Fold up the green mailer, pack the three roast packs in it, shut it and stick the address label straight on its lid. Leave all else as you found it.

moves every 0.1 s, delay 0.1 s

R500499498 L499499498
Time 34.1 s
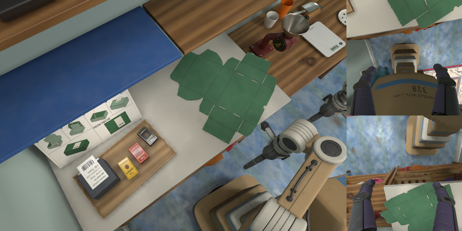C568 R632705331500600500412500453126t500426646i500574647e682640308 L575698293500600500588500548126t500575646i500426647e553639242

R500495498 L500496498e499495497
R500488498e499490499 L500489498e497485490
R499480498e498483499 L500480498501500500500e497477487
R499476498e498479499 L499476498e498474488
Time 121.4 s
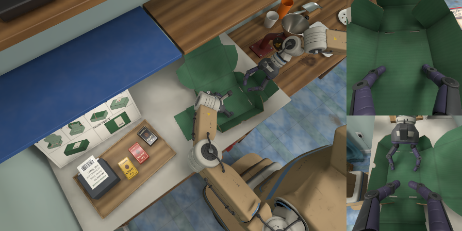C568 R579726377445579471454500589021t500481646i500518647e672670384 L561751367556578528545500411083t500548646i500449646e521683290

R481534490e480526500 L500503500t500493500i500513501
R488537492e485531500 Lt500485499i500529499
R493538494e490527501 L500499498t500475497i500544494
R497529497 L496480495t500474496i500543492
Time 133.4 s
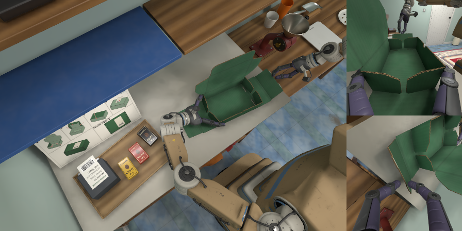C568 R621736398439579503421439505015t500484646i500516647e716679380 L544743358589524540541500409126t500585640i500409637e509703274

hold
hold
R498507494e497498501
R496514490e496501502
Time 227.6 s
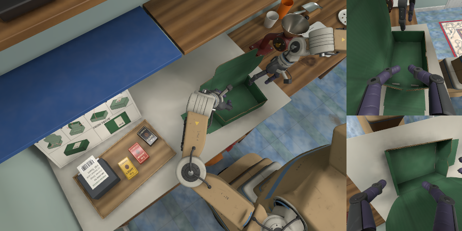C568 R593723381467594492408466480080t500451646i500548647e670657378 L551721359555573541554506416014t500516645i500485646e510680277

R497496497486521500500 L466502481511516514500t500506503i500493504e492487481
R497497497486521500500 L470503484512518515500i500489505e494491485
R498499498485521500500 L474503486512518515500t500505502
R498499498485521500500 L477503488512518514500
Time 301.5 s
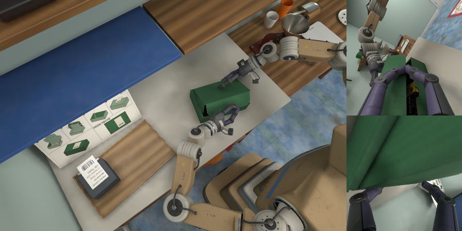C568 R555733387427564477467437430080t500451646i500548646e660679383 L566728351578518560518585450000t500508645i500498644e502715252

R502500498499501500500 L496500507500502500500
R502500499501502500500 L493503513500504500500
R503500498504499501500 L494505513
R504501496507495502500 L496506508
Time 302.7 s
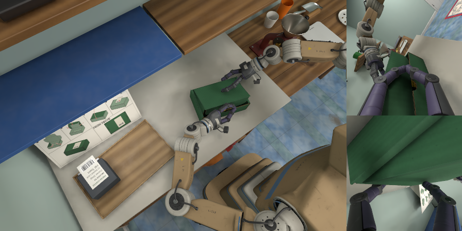C568 R557734385425563479487454412082t500452646i500550647e664678384 L564733354580518557517585449000t500509646i500499644e504716256

R507508495510491501500i500496501 L503495491t500488493i500513492
R506505497511491502500e499496499 L505495488500501500500t500495496i500504497
R506503497510491502500t500503500i500494500 L506493486t500500499i500497501
R505503497509492502500t500508500i500488499 L505490485t500500499i500497501
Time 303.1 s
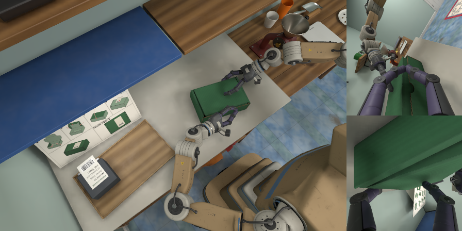C568 R559737384426564478499466406080t500452646i500548647e665677384 L566731349580518557517585450000t500510645i500497644e503716252

R505503498508494501500t500513499i500481498 L500487485
R504503498507495501500t500511500i500485499 L493485486t500501501i500497502
Rt500509499 L482484487t500502501
R502501500t500508499 L474484489t500501501e493485488
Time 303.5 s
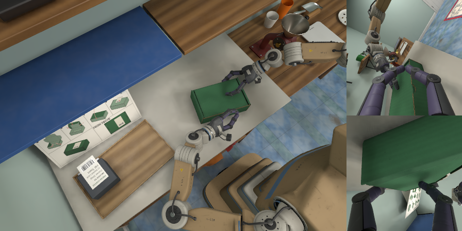C568 R560737384426564478506474404065t500458646i500540646e666676384 L563726344580518557517585450000t500511645i500494646e501714247

R502495500500500499500t500506500i500494500 L470486489t500499501i500500501e494485487
R501487499499501499500t500504500i500496500 L471488490t500498500i500501500e496489490
R500474499t500503500i500497500 L483492493t500497500i500502500e498493496
R501466499500501500500t500488500i500512500 L495497497t500496500i500499500
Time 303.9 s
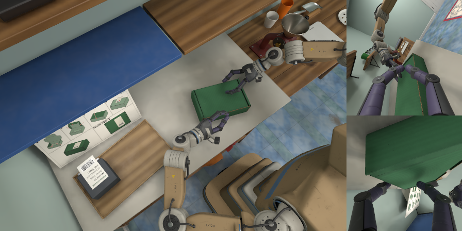C568 R560734384426564478505473404056t500463646i500536646e666675384 L551721340580518557517585450000t500510646i500493647e499709241

R502474500t500487500 Lt500496500i500499500
R502487499t500490500i500511500 Lt500496498i500507497
R501496500 Lt500487493i500523488
Lt500479487i500535478
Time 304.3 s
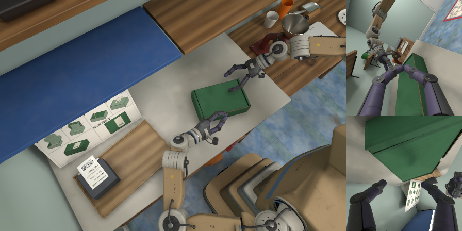C568 R560726384426564479504473404079t500452646i500547647e667670383 L550721340580518557517585450000t500507646i500494646e498708240

Lt500484491i500526484
Lt500491495i500516491
Lt500498498i500506497
Lt500501499i500501499
Lt500501499
R502498500 L502499500
hold
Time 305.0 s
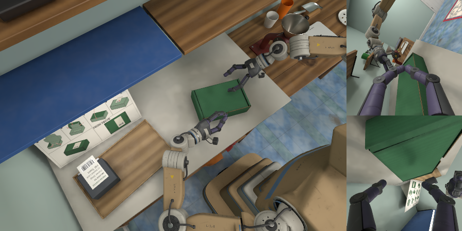C568 R560725384426564479504473404080t500452646i500548647e667670383 L550721340580518557517585450000t500509645i500495646e498708241

hold
L501499500t500501501i500498501
hold
Lt500500501i500499501 B500502495
Lt500498501 B500507482
Lt500497500i500501500 B499513465
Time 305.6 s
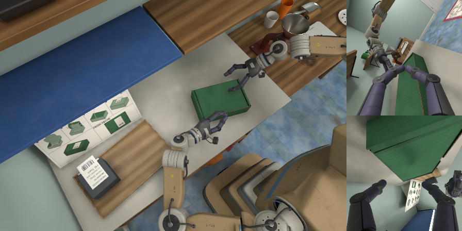C568 R561725385426564480503473404080t500452646i500548647e669669381 L551721341581518556516585449000t500510646i500494647e497708243

Lt500496500 B499518451
Lt500496497i500508496 B499522442
Lt500486492i500522488 B499523441
Lt500484491i500526485 B499520447
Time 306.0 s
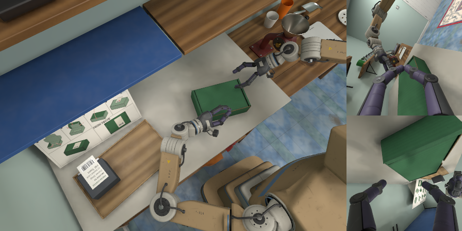C568 R571725389424564489490473404080t500452646i500548647e677669372 L555721346588518545509585448000t500507646i500494647e489708256

Lt500491495i500515492 B499515459
Lt500498499i500505498 B499508477
Lt500500499i500502499
Lt500500499i500501499
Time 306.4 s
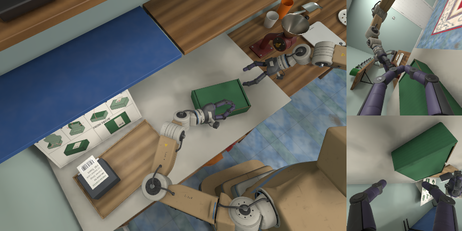C568 R580725391423564499479473406080t500452646i500548647e684670362 L560721351592518534503585447000t500508645i500496646e484708269

hold
hold
hold
hold
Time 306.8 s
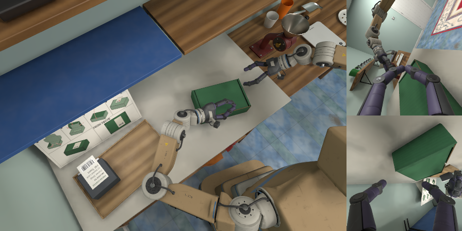C568 R581725391423564499479473406080t500452646i500548647e684669361 L560721351593518533503585447000t500509645i500495645e484708269

hold
R502492499501499500500t500513500i500488500 L485495512500488510500t500500501i500501500
R502485498501498500500 L468491525499477519500t500508501i500491501
R502486497502496499500t500511500i500488500 L461489529499472522500t500515501i500482501
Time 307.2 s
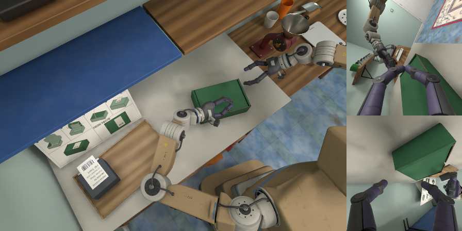C568 R581723391423564499480474406068t500458646i500543647e684669361 L555720356586527544501585447000t500510645i500495646e483706268

R503493498503494498500t500511500i500488500 L462491529500471522500t500516500i500480501
R503496498503494498500t500511500i500488500 L461492529502469521500
R503497498503494499500t500512500i500488500 L459492530503468521500
R503498497503494499500 L460494527504469520500t500501500i500498500
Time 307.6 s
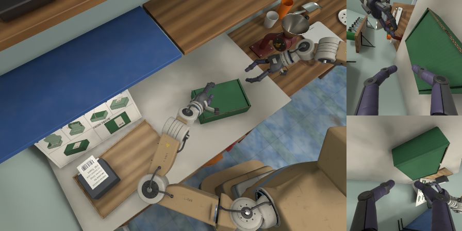C568 R582721390425566495488478403036t500474646i500527647e683666360 L534718371542548577497585448035t500526645i500475647e482696269

R503498497504494498500t500507498i500489497 L459494527505468520500
R503497497504494498500t500504500i500496500 L460495524506468518500e513490528
R503497497503494499500t500508498i500489497 L460496523506467517500t500499501
R503498497503494499500t500516494i500478491 L460497520506466517500
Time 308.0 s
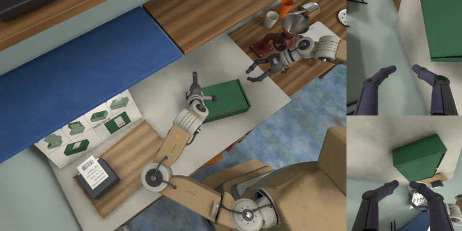C568 R583720389427568491496484401020t500481645i500518646e681664360 L514716383489546588497588453035t500526646i500474647e486692279

R503499497503494498500t500503499i500496499 L462498516506467517500t500499500
R503499497503494498500t500494502i500508503 L462498512506466517500
R503498498503494499500t500490504 L462497507505465516500
R503498497503494499500i500508503 L464498501504465515500
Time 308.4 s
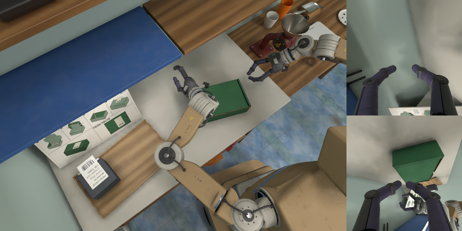C568 R584720389430570488505488401017t500482645i500516645e679663359 L496715388440531574498591459034t500525646i500474647e498693296

R503498497504494498500 L465501496503464513500
R502498497504494498500 L464502487502463511500
R502498497503494498500 L463502478501463508500
R502498496503494498500 L462503467502464505500
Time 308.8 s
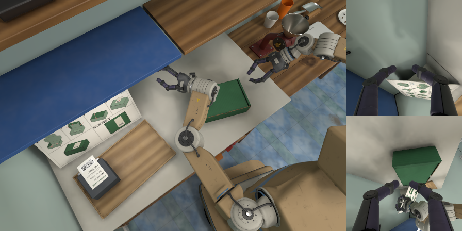C568 R584720388433573485514493401021t500481646i500519646e677661358 L478716383407518533504592462034t500525646i500474647e515697309

R502499496504494499500 L461503459503466503500
R502499496503494499500 L463505455506469501500
R502498497503494498500 L464505452509472500500
R502498497503493498500 L463506449513474499500
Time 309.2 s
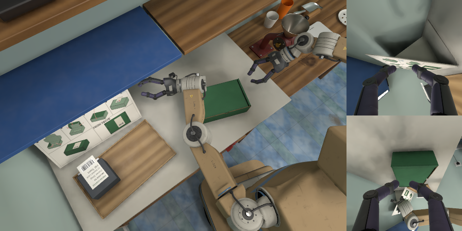C568 R585720387436575483522497402021t500481646i500519646e676660358 L463717367401515493516595473034t500525646i500474647e519697311

R502499497503494498500 L464507450517476499500e486501492
R502498498502497499500 L465508450519476500500e485499492
R502498498 L466508450521476501500
L466509449521477502500
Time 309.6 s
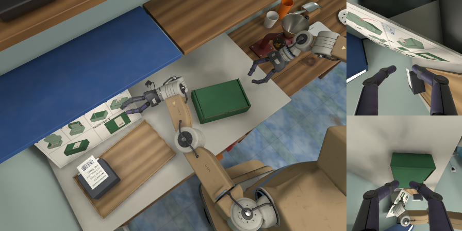C568 R586720386438577482528500404021t500481646i500519646e674659357 L445722343412524460521597511034t500525646i500474647e510698305

L467511449520478503500
L468513448513481505500
L471513450505486506500e485506485
L476512456500490506500e489507488
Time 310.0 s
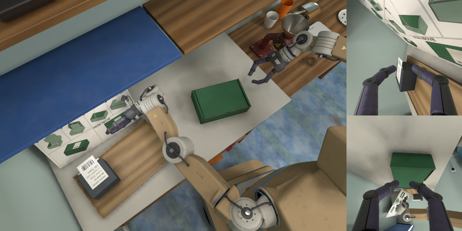C568 R586720386438577482528500404021t500481646i500519646e674659357 L432727324423529443510594534034t500525646i500474647e502699299

L482510464497492506500
L488506473497495504500
L492504480497497503500
R501499499 L497502487
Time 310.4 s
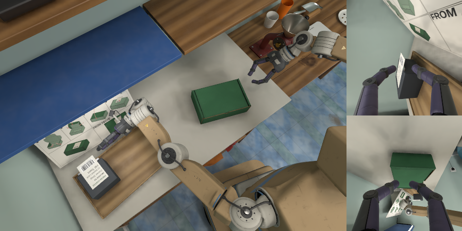C568 R586720386438577482528500404021t500481646i500519646e674659357 L423732309428520434499595531034t500525646i500474647e498703294

L500499494
L502498497500500500500
hold
hold
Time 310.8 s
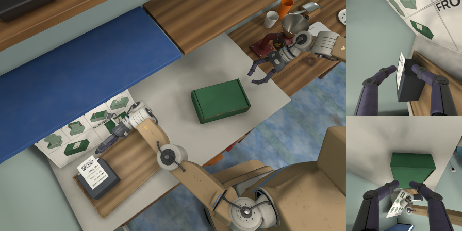C568 R586720386438577482528500404021t500481646i500519646e674659357 L422732308428520433498595530034t500525646i500474647e497703293

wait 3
L504497497
L504496496
hold
hold
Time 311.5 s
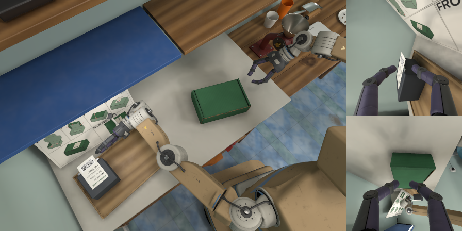C568 R586720386438577482528500404021t500481646i500519646e674659357 L423732308428520434498595530034t500525646i500474647e497703293

hold
L495500491498500500500t500496500i500505500
L487502484496500500500
L483502480495501500500t500496500i500505500
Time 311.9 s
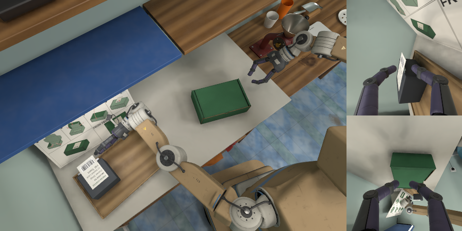C568 R586720386438577482528500404021t500481646i500519646e674659357 L420733306428518433498596528030t500523646i500476647e496703292

L484500481494501500500t500499500i500502499
L486499483494501499500t500493498i500511496
L489499486495501499500t500498500i500503500
L493498489t500493498i500511497
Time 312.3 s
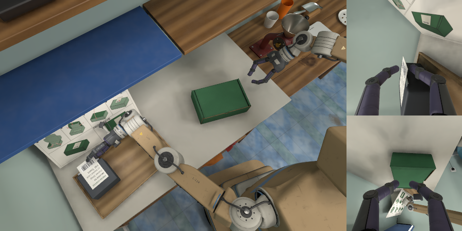C568 R585720386438577482528500404021t500481646i500519646e674659357 L413734299428513432499598520018t500518645i500484645e494704290

L496498492499501500500t500502501i500497502
Lt500501501
hold
L503497498
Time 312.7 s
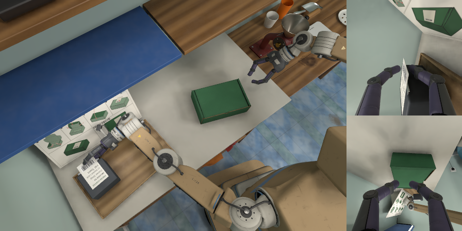C568 R586720386438577482528500404021t500481646i500519646e674659357 L410734297427512432500598518018t500518646i500483646e493705288

hold
Lt500495500i500505500
hold
Lt500495500i500505500
Lt500495500i500505500
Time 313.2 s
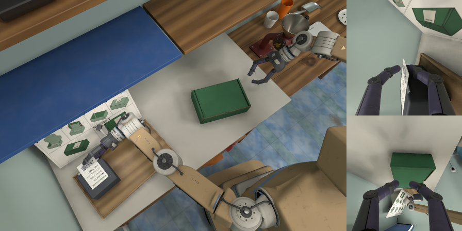C568 R586720386438577482528500404021t500481646i500519646e674659357 L410734297427512433500598518011t500514646i500486647e493705288

Lt500495500i500505500
Lt500495500i500505500
Lt500495500i500505500
Lt500496500i500505500
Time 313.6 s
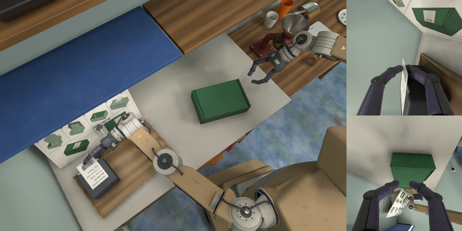C568 R586720386438577482528500404021t500481646i500519646e674659357 L410734297427512433500598518001t500509646i500491647e493705288

Lt500495498i500509496
Lt500487493i500520489
Lt500480488i500530481
Lt500480488
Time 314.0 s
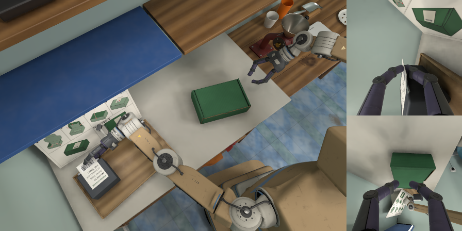C568 R586720386438577482528500404021t500481646i500519646e674659357 L410734297427512433500598518000t500507646i500493647e493705288

Lt500480488
Li500529482
L504496499501500501500t500481489
L504494499502500501500
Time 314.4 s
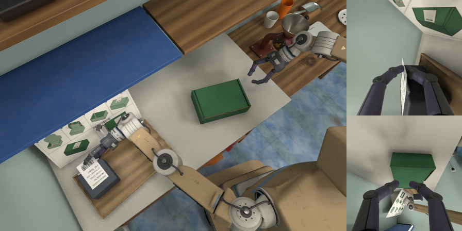C568 R585720386438577482528500404021t500481646i500519646e674659357 L410734297427512432500598518000t500505645i500494646e493705288

L504490499503500502500
L503486498503499503500
L503480498
L504474498e497488500
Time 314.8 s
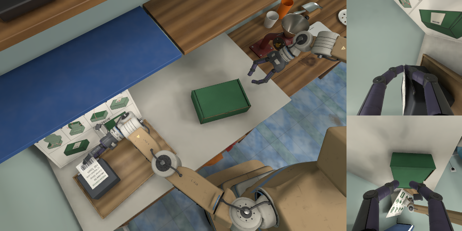C568 R586720386438577482528500404021t500481646i500519646e674659357 L410731297427513433497598522000t500505645i500494646e492703287

L505465499499501499500e497483499
L507460503497502498500
L512469518497504500500
R502499499 L516479535499506504500
